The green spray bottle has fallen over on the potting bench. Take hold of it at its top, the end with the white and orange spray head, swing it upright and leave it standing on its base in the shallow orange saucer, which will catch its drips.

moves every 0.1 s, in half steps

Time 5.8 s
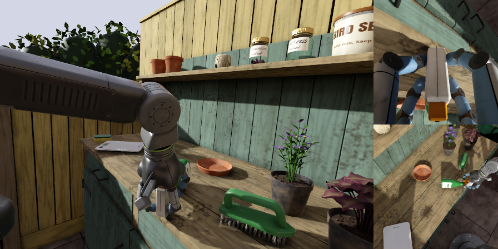C508 R492562353507592538443472578040t500476646i527500646m500532646r469500646e406495288

Rt500517492i478499489m500476490r523500490
Ri479499490r520501492
hold
Rm498479492r518502493
Ri480498491
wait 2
R501492503496500500500
R503486504490500502500
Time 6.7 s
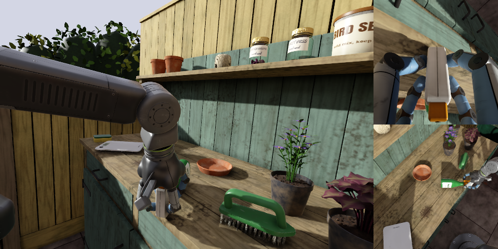C508 R492562353507592538443472578037t500477646i525501645m502530646r472499645e406495288

R504472509482498504500i480496491m497480492r517503493
R508460511477498506500
R513444518467494507500
R519434524460490506500
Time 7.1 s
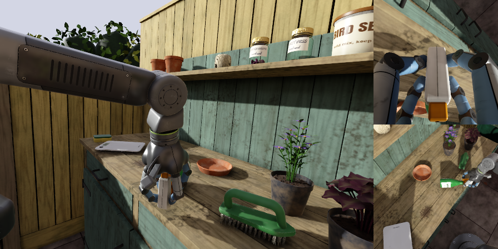C508 R493557354504596526443481580037t500477646i525501645m502530646r472499645e409490295

R527430530456486506500
R531432535456482506500
R537436538457478504500i480495491m496479491r517504493
R536440542458476502500
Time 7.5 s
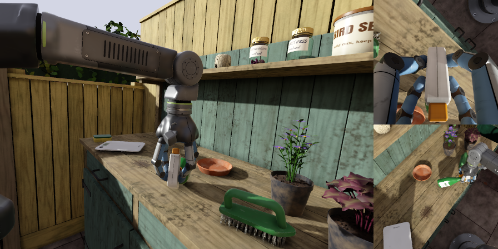C508 R498546359499600501436498576037t500477646i525501645m502530646r472499645e418486313

R535446546459474501500
R534450547460472499500
R531454553460472499500
R527456555461472497500
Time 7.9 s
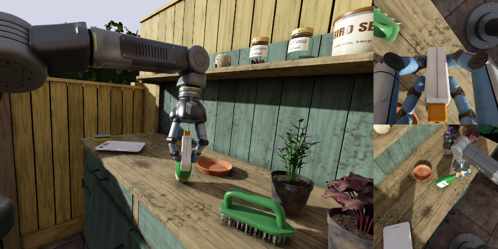C508 R503537366501597478424515564037t500477646i525501645m501530646r472499645e426487332

R521460559462472495500i481494491r518504492
R515462560461472493500
R512466563462472491500
R506470565463472489500e492500582
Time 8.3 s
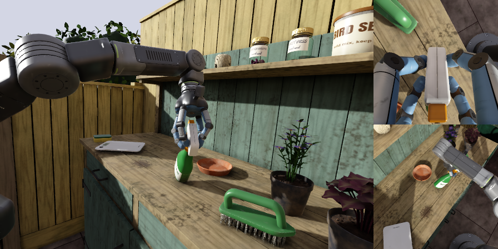C508 R507530375509590457416531545037t500477646i525501645m501530646r472499645e428489349

R502474564463470489500e487494570
R495476565464470487500i481493491m496479491r518505492
R489480567465470486500
R483484566466472484500
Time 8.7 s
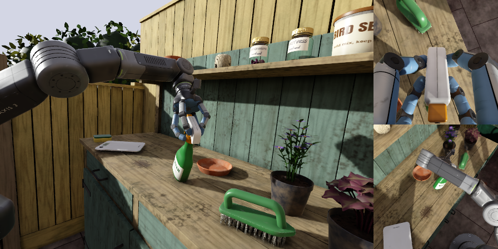C508 R507526385524577441413544522037t500477646i525501645m501530646r471499645e426488360

R478488563466472482500
R472490560466472482500t501515493i481492491
R467488557467470480500
R465484554470470479500
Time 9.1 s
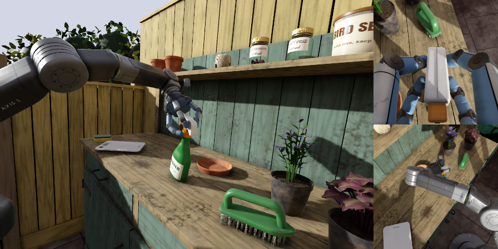C508 R503524396542561433417555498037t500477646i525501645m501530646r471499645e422485364

R461472547473468479500e462456503
R462462541476466481500
R469452533480462482500t501515493i481491491r518505492
R485448533485458485500
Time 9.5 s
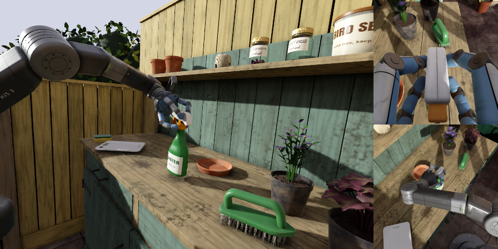C508 R498518403562544435427563473037t500478646i525501645m501530646r471499645e416478364

R521454541492456489500
R562464554497456494500e509504487
R595478564499460497500
R611488568498464499500
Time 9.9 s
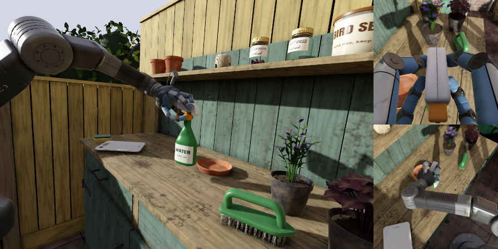C508 R505511412578539451439565454037t500478646i525501645m502530646r471500645e415476361

R614496570500468500500t501514493i481490490m494478490
R613500572501472498500
R603506566501476498500
R588510556501482498500e533576554
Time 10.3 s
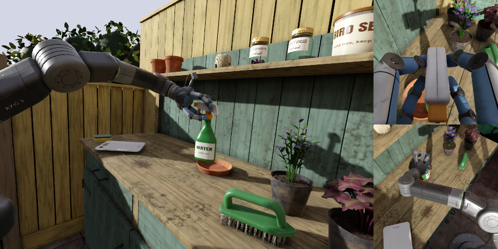C508 R524511424585539465448565444037t500477646i525500645m501530646r471499645e422487368

R564510541500488500500
R544506528500492500500
R524502515
hold
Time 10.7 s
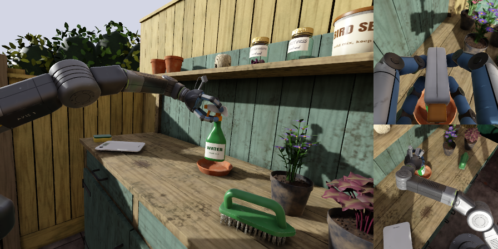C508 R533513430587539470451564441037t500477646i525501645m501530646r471499645e425496375

Rt501514494i481489491
hold
hold
R498504499
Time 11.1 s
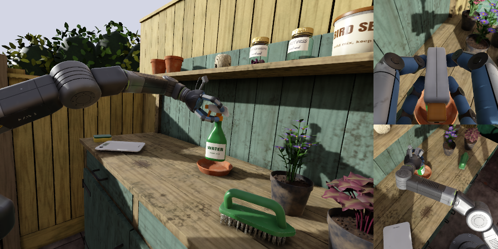C508 R534513430587539470451565441037t500477646i525500645m501530646r471499645e425496375

R499514497
R499528497497500501500
R499540497t501515493i481488491r518506492
R498544499
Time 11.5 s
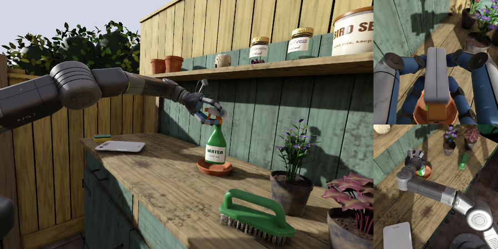C508 R534517430587539470451564441037t500477646i525500645m501530646r471499645e426497374

R498538499
R500528500
R500520500
hold
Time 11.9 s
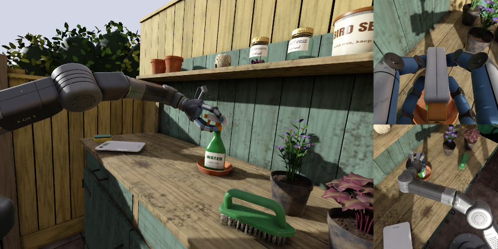C508 R534523430587538470451564440037t500477646i525500645m501530646r471499645e427498373

hold
hold
R500506500t501511495i484496493m497484494r514503495
Rt500504498i495497498m498495498r505502498
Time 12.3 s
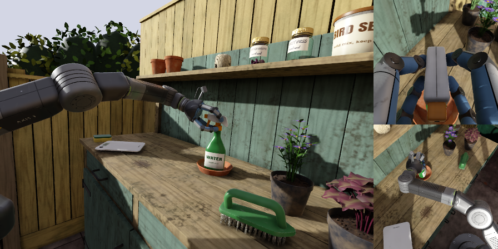C508 R534523430587538470451564441037t500477646i526499645m502529645r472499645e427498373

Rt500499500i501500500m500501500r499500500
Rt500499500i501500500r498501500
Rt500499500i501500500m499502500r498501500
Rt500498500i501500500m498502500r497501500
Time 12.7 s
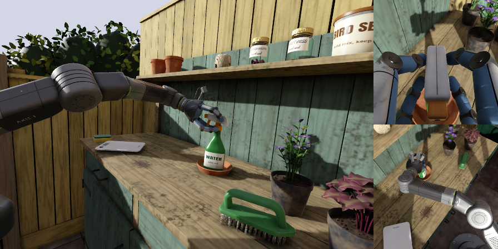C508 R534523430587538470451564441042t500474647i528500646m503531645r470498645e427498373

Rt500493500i505500500m498507501r493501501
Rt500485500i512500500m497513501r487501501
Rt500488500i510500501m497514501r490501501
Rt500494500m497512500r495501501
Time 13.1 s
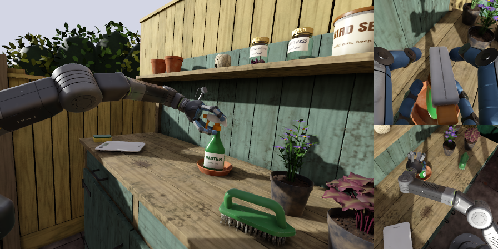C508 R534523430587539470451564440067t500461647i538500646m500544647r459499646e427498373

Rt500498500i503500500m499505500r498501500
R494496503t500493500i508500500m500505500r494500500
R484492505t500488500i513500500m501509500r488500500
R467484512t500488500i513500500
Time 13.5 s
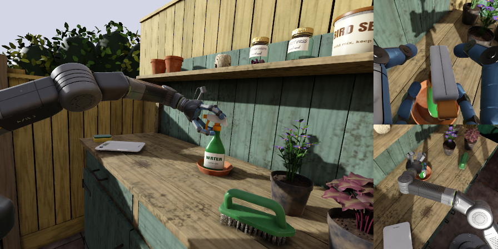C508 R532523430587539470451564440084t500452647i547500647m500552647r452500647e427498373

R450478517m501505500e484468496
R429468526m501500500
R412462532m500498500
R401456536
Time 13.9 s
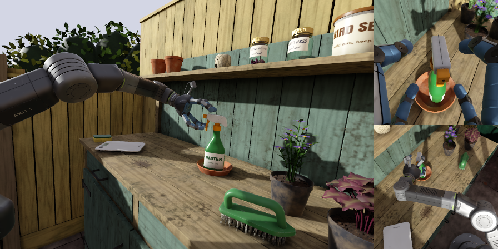C508 R520517435587539470451564440091t500447647i553500647m500554647r447500647e424492372

R400456535
R411460530
R425466526e473470508
R447476519
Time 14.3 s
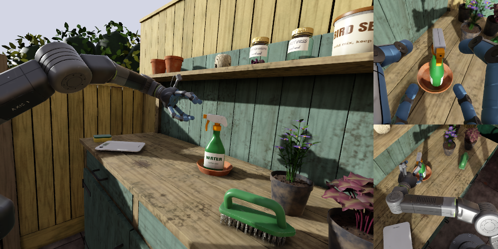C508 R506511439587539470451564440090t500447647i553500647m500553647r447500647e420486372

R464482512
R481492506
R492496502
hold
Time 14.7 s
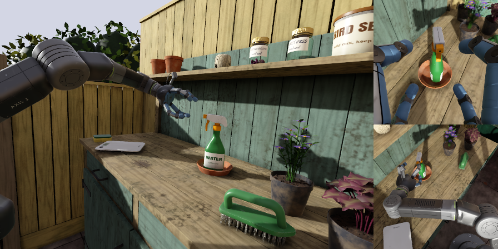C508 R502509441587539470451564440090t500447647i553500647m500553647r447500647e418484373

hold
hold
hold
hold
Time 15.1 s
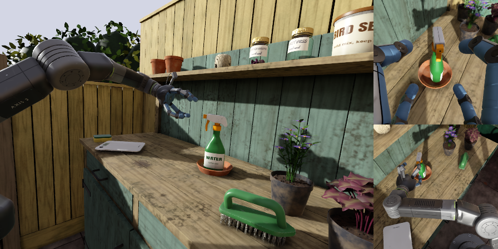C508 R502509441587539470451564440090t500447647i553500647m500553647r447500647e418484373

hold
hold
hold
hold
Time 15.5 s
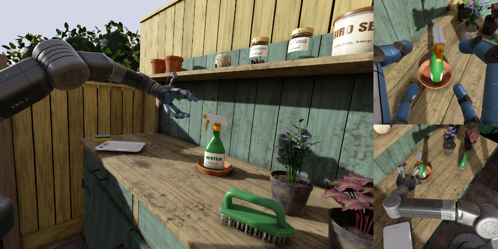C508 R502509441587539470451564440090t500447647i553500647m500553647r447500647e418484373

done
